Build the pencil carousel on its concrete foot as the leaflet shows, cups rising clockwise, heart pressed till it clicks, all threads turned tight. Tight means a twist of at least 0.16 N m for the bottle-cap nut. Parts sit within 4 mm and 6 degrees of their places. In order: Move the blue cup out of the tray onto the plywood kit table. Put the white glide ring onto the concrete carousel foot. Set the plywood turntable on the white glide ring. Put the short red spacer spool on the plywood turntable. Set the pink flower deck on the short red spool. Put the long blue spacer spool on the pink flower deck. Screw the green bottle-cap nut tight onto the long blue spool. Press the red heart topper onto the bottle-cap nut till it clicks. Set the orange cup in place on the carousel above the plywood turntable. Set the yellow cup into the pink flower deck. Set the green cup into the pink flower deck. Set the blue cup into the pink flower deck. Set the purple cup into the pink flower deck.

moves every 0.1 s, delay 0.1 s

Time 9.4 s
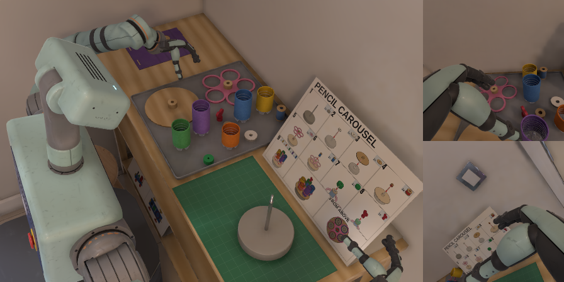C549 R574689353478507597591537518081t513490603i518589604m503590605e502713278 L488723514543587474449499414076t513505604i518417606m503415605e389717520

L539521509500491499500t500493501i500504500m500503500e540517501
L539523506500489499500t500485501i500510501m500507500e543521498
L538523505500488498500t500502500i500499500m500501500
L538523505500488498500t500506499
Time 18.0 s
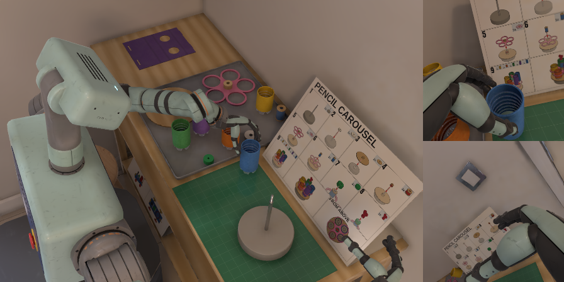C549 R574689352478507597591537518081t513490603i518589604m503590605e502713278 L529756469535584458424500435072t513502605i518418606m504419605e433744505

L499508527499508499500
L506504528499509499500
L507499522499508499500
L505496514499505499500
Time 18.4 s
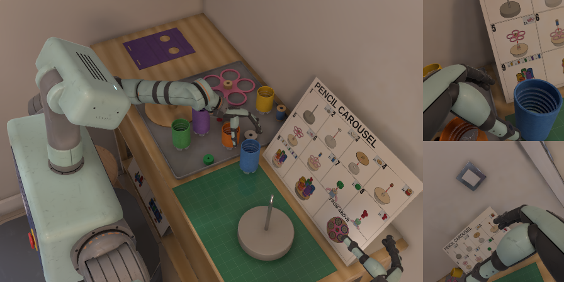C549 R574689353478507597591537518081t513490603i518589604m503590605e502713278 L530759478531583453417499444077t513505604i518416605m503416605e428742508

L502496507
hold
hold
hold
hold
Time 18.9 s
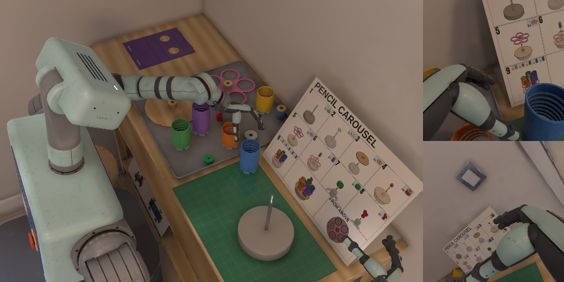C549 R574689352478507597591537518081t513490603i518589604m503590605e502713278 L531758481530582452416500446077t513506604i518416605m503416605e428740509

Lt500501500i499499500m500505500
Lt500502500i498498500m500524494
Lt500504499i496497499m501542476
Lt500504499i496497499m501541463
Lm503524466
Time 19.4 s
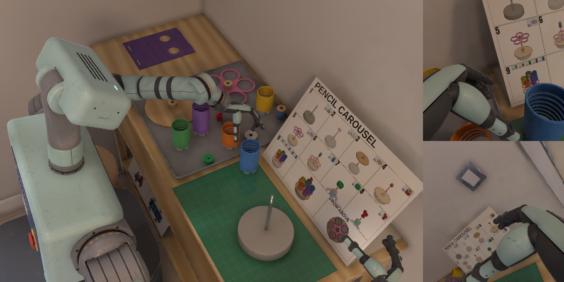C549 R574689352478507597591537518081t513490603i518589604m503590605e502713278 L531758481530582452416500446065t513508604i515413605m502448593e428740509

Lm502508480
Lm500502493
Lm500501495
L499498502t500498501i499502501
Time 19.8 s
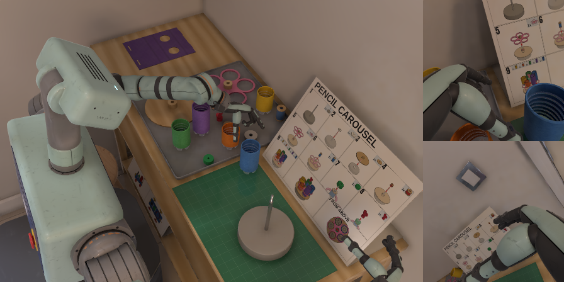C549 R574689352478507597591537518081t513490603i518589604m503590605e502713278 L531758481530582452416500446060t513510603i513411604m505463565e428740509

L502496507500502500500t500492501i499507501
L505493514500505500500t500489501i499511501
L509490523499508500500t500488501i500511501
L511488531499510499500i500507499
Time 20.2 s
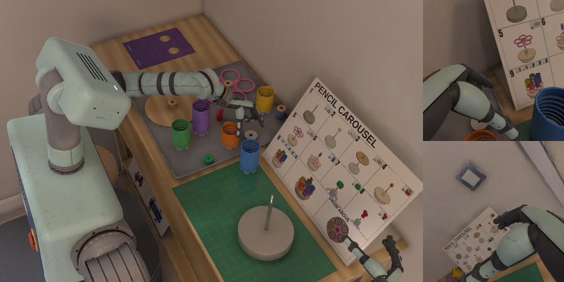C549 R574689352478507597591537518081t513490603i518589604m503590605e502713278 L534756487526582450412499452046t513501605i512423606m505464562e430736511

L509490535499510499500t500501500i500498500
L505495536499510499500t500501499i500499500m500500498
L497506533499508499500t500503499i500501500m500499500
L490517527499506499500t500499499i500502499
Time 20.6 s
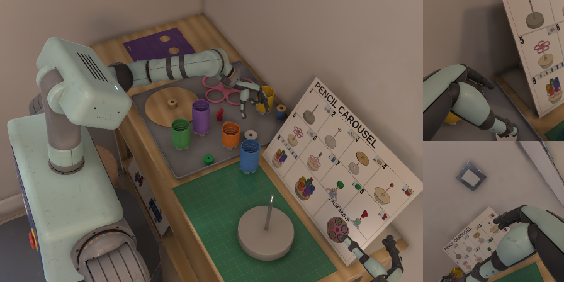C549 R574689353478507597591537518081t513490603i518589604m503590605e502713278 L537754500520581445406499465044t513499605i512423606m505464561e433732512

L488525516499504499500t500499499i500502499m500500501
L489527507t500497500
L493521500t500497500i500504500
L497513496t500498500i500500501
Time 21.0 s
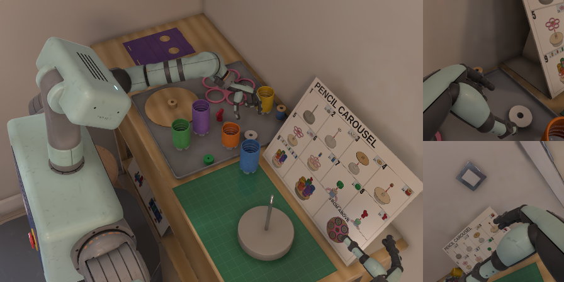C549 R574689353478507597591537518081t513490603i518589604m503590605e502713278 L533765506518580443405500469041t513498605i512426605m505463562e431736511

L499506496i500499500
hold
hold
hold
L501506496500502499500
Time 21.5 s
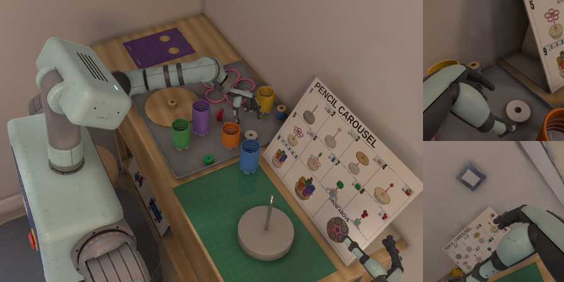C549 R574689353478507597591537518081t513490603i518589604m503590605e502713278 L533768505518580443405500469039t513496605i512425605m505463562e430738510

L503513491
L504518487500502500500
L504519485
L502515488
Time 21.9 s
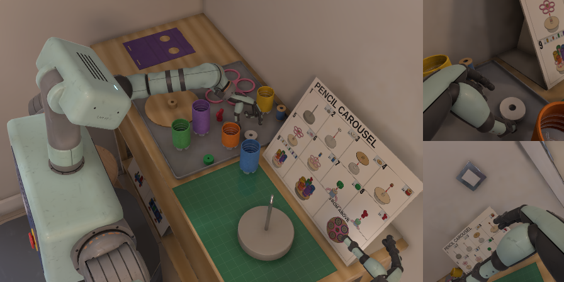C549 R574689353478507597591537518081t513490603i518589604m503590605e502713278 L534775501517580442404500472039t513496605i512425605m505463562e432742506

L501509493
L500504497
hold
hold
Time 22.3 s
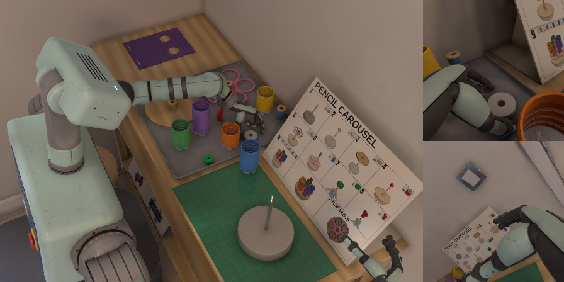C549 R574689352478507597591537518081t513490603i518589604m503590605e502713278 L535778498517580442404500472040t514496605i513425605m505463562e433743505

hold
L499499500t498499500
L499497500
Lt497499500i500501501
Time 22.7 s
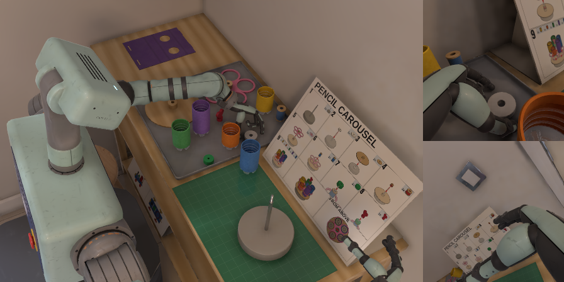C549 R574689352478507597591537518081t513490603i518589604m503590605e502713278 L535778498517580442404500472039t513496604i513425605m505463562e433743505

hold
L498498500t499500500
hold
Lt501500500i500500499
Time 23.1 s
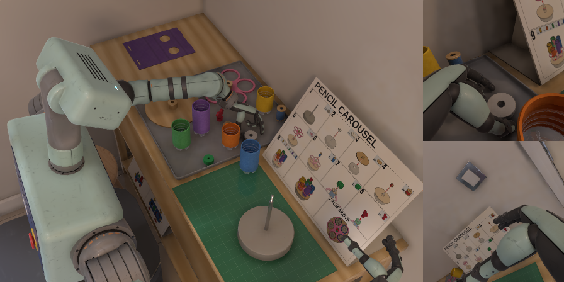C549 R574689352478507597591537518081t513490603i518589604m503590605e502713278 L535778498517580442404500472038t512496604i513426606m505463562e433743506

hold
L499499500500499500500t501496500i500502500
L499499500500498500500i500505500
L498498500t500496500i500506500
Lt500496500
